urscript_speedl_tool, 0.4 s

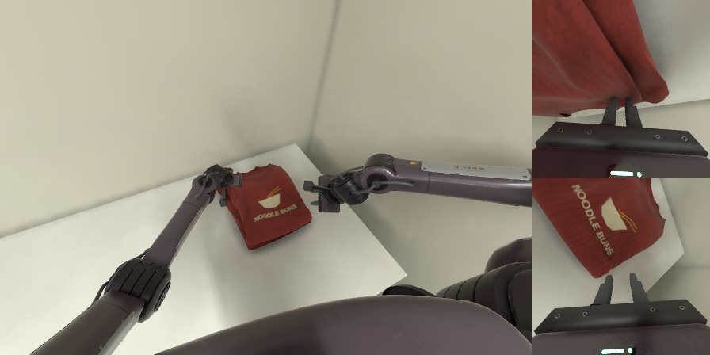R 167 575 388, -21 87 45, 5 -45 89, 30. L -146 674 539, 5 83 56, -100 0 9, 14. Base. Head -15 50. Camera 1537, 0 77 64, 100 0 0

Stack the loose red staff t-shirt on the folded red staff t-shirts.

speedl(in_tool([0.000, 0.000, 0.000, 0.00, 0.00, 0.00]), a=5) # right
rq_move(186) # right
speedl(in_tool([0.016, 0.020, -0.008, 0.00, 0.00, 0.00]), a=5) # left
rq_move(223) # left
set_base([0.000, 0.000, 0.000])
set_head([0.00, 0.00])
